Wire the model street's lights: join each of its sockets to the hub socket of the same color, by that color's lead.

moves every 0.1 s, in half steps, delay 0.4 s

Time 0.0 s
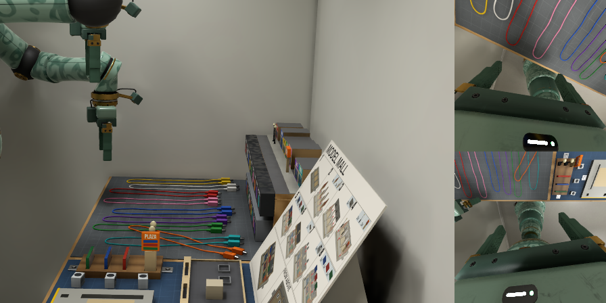C512 R435544605500600499525500403110e449501536 L428603679500600500526500403110e368549721

hold
B501498500
B505494498
B510488497
B515481495
B519475493
R502500496 B522471492
B525468492
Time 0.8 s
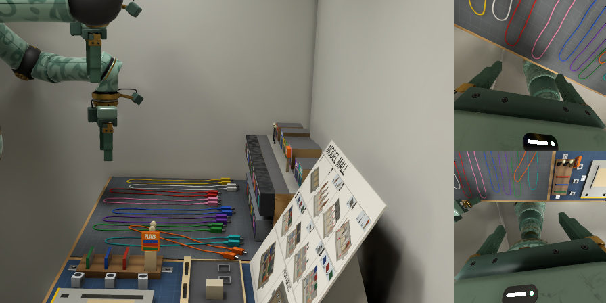C512 R436543603500600499524499403110e451501534 L431603678500600500525500403110e371549719

B527466491
B527465490
B527464490
B526466491
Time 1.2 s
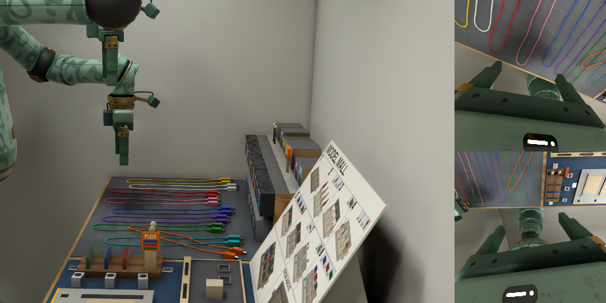C512 R447544594500600499523499403110e458501526 L442603668500600500523500403110e381549712

L497498499 B525469492
B522473493
B518477494
B513482495
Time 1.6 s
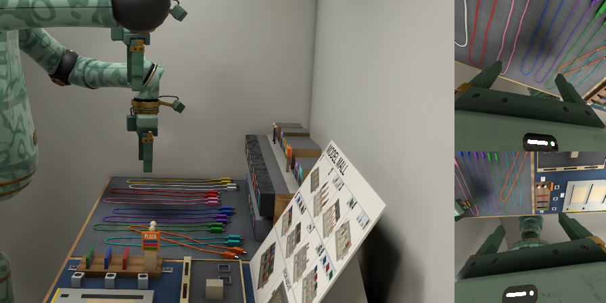C512 R461544580500600499520499402110e470501512 L459603654499600500521500402110e399549700

B508489497
B504495499
hold
hold
